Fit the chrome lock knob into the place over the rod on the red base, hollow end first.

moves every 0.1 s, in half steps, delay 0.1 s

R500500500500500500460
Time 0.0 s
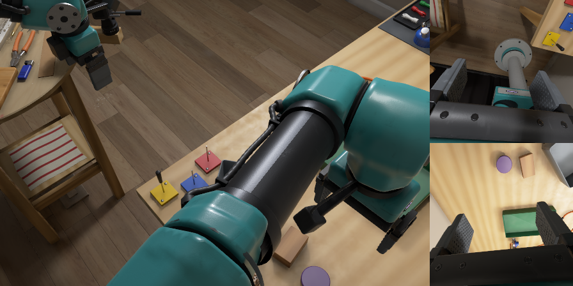C553 R541631316500600500432499573094 L428638405500600501568500427094

R493508509500506500460
R483520524500514500461
R473532541500522500500
R464544554500532500500
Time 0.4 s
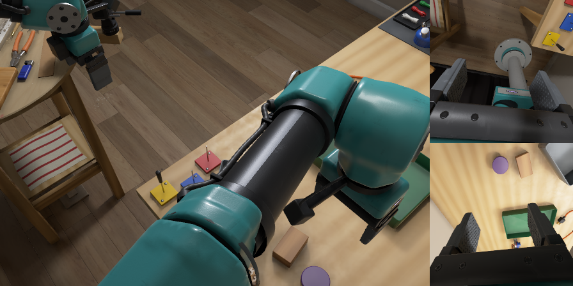C553 R539634320500600500437499578067 L428638405500600501568500427094

R457550562500536500500
R456550565500536500500
R457550564500536500500
R457552564500536500500
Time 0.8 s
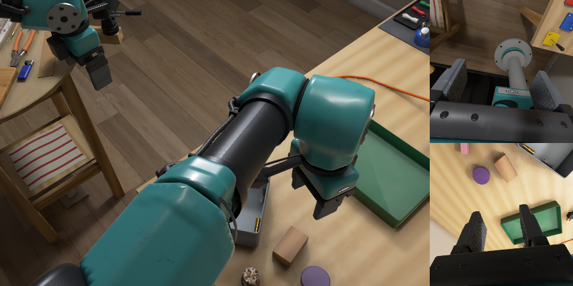C553 R530645334500600500460500592051 L428638405500600501568500427094

R457550564500536500500
R457550564502538500500
R454552565502538500500
R454552565500536500500
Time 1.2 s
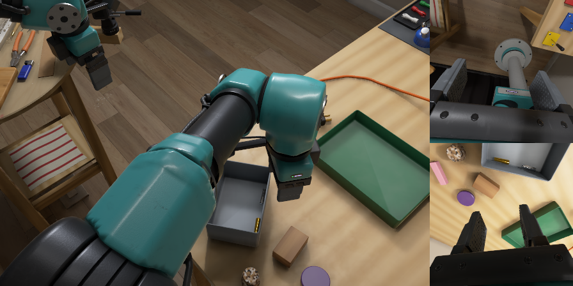C553 R519658349500600500491500600051 L428638405500600501568500427094

R456550565500536500500
R459550562500536500500
R461544556500530500500
R469536547502522498500
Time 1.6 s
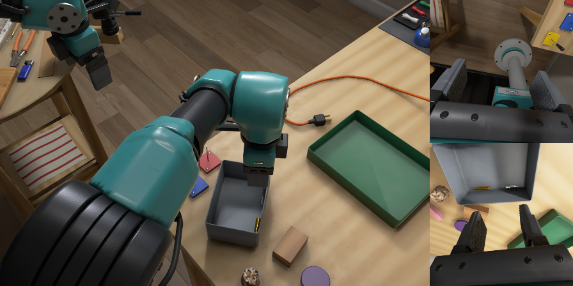C553 R510667361500600499515501599051 L428638405500600501568500427094

R479522530502512498500
R490510513
hold
hold
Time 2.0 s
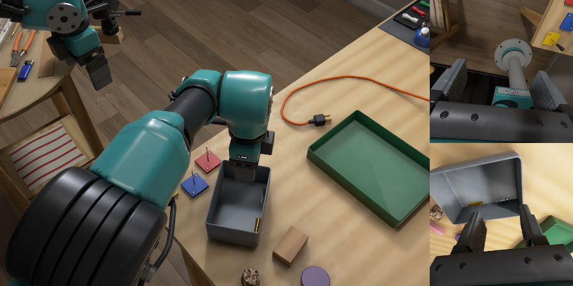C553 R507671367500600500522500597051 L428638405500600501568500427094

R500502498
R504516496
R511532495500498500500
R513550493
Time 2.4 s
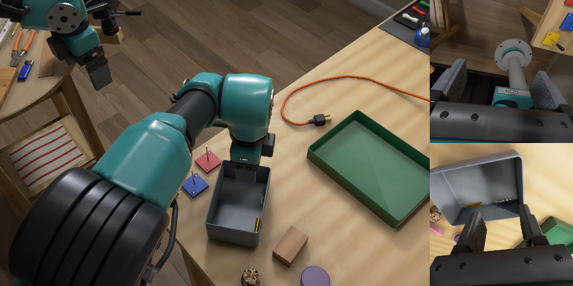C553 R508675366500600500522500598051 L428638405500600501568500427094

R513562493500496500500
R511568495
R508562497
R504552498
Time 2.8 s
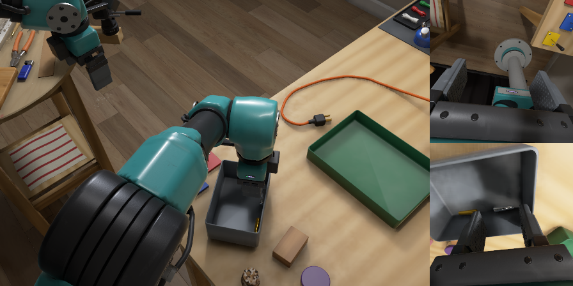C553 R510687365500600500520500598051 L428638405500600501568500427094

R502536500
R502516500
hold
R500500500
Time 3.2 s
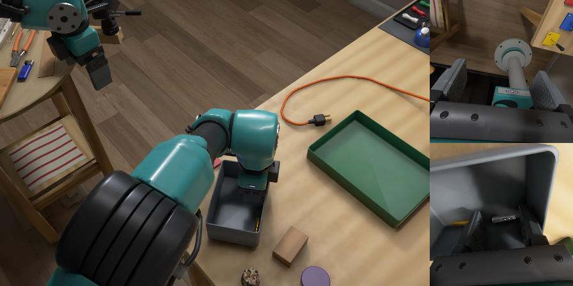C553 R510693365500600500520500598051 L428638405500600501568500427094

hold
R500502500
R504512498500502500500
R508522497500504502500
R508526497500504502500
R504524498500504500500
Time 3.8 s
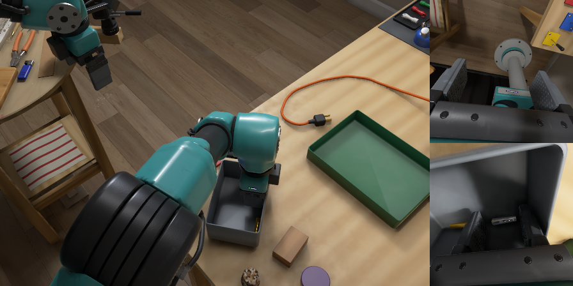C553 R511696365500600500522500598051 L428638405500600501568500427094

R500516498
hold
R500502500
hold
R500502500500500500493
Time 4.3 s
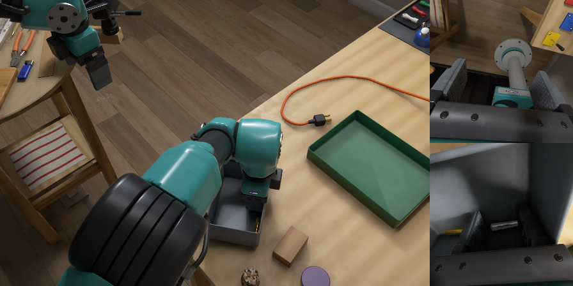C553 R512699365500600500523500597051 L428638405500600501568500427094

hold
hold
R500502500500500500493
hold
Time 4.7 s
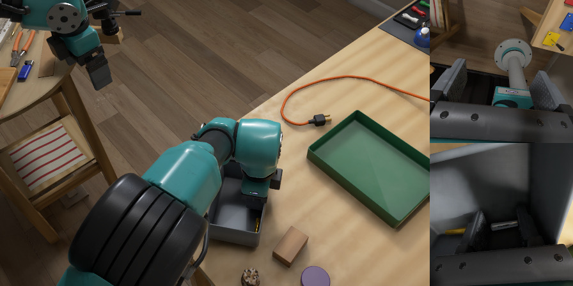C553 R512699365500600500523500597040 L428638405500600501568500427094

R500502500500500500493
hold
hold
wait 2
R496482500 L500500500500500500460
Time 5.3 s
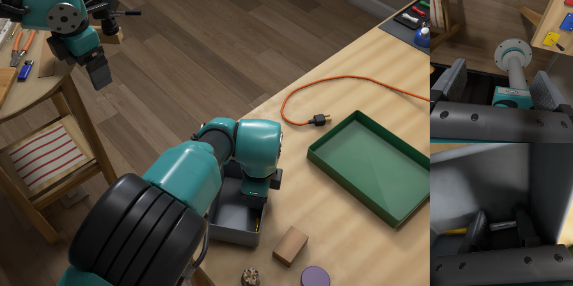C553 R512699365500600500523500597040 L428638405500600501568500427094

R494458499 L500500500500500500460
R494430499 L500500500500500500460
R496416500500502502500 L500500500500500500460
R498432500505512507500 L500500500500500500460
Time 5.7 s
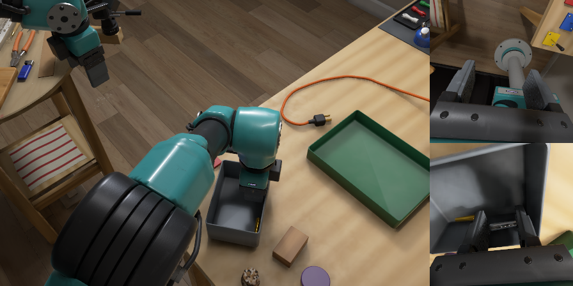C553 R511688364500600501523500597040 L428638405500600501568500427067

R498460502511524513500 L500500500500500500467
R496474504514530516500
R496476504514530518500
R498476502512530517500
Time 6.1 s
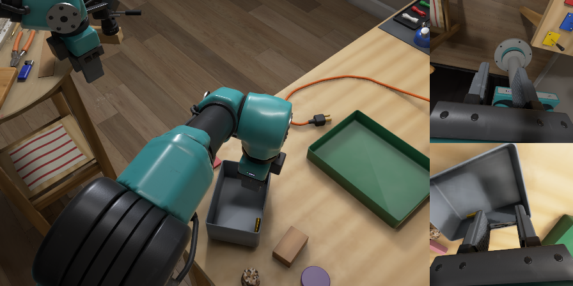C553 R510678365490599511543494590040 L428638405500600501568500427030

R498474502512530519500
R498474504512530521500
R498476504510528521500
R495476506510528521500
